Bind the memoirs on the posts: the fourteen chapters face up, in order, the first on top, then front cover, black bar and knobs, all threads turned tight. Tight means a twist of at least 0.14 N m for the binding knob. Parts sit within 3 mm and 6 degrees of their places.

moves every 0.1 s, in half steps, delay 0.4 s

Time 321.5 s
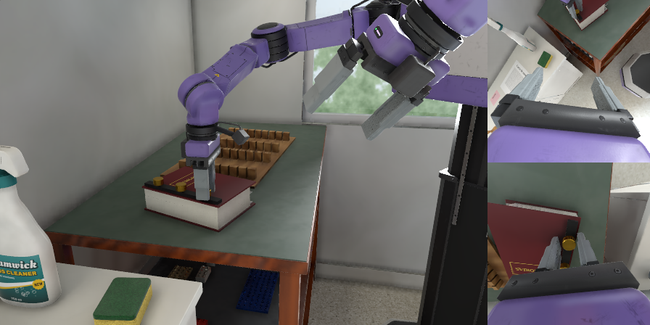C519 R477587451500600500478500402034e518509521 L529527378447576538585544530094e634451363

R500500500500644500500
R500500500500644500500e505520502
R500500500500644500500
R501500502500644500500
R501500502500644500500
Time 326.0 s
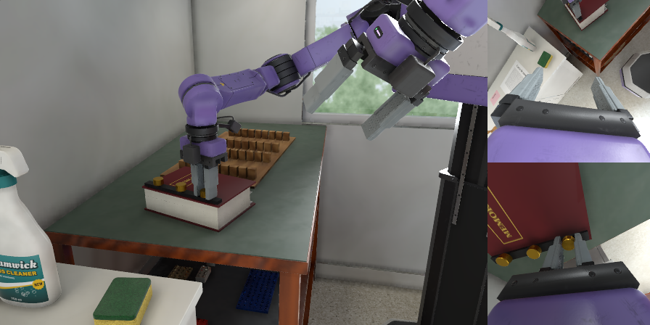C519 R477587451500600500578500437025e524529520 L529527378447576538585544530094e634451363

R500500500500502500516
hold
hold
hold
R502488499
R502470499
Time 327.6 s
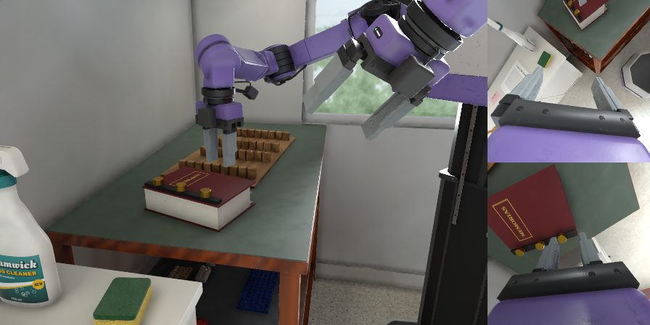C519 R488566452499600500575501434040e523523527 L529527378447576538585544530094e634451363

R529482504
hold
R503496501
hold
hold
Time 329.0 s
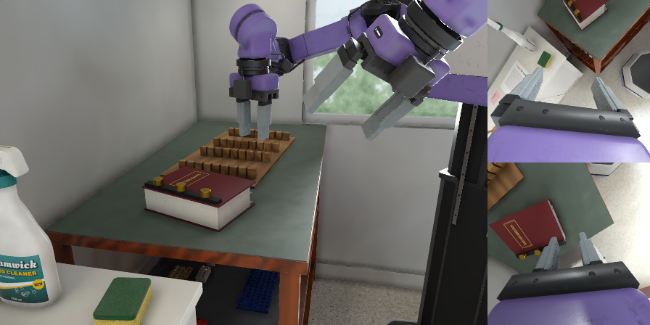C519 R504554455500600500575500434040e523519534 L529527378447576538585544530094e634451363

done
